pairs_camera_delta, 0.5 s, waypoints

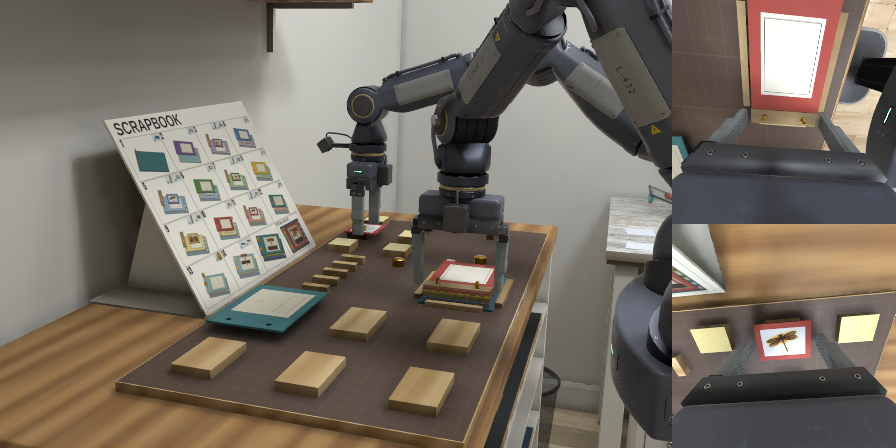R 57 -2 1517, -1 98 22, 33 -20 92, 92. L 172 77 1125, -1 97 22, 94 9 -32, 103. Base. Camera 374, 1 -97 -22

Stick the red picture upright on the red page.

R: position x=+0 y=-3 z=-1 rotation rx=+0.0 ry=+0.0 rz=+0.0 grip=-21 | L: position x=+0 y=-3 z=-1 rotation rx=+0.0 ry=+0.0 rz=+0.0 grip=-1 | base forward=+0 left=+0 turn_left=+0.0
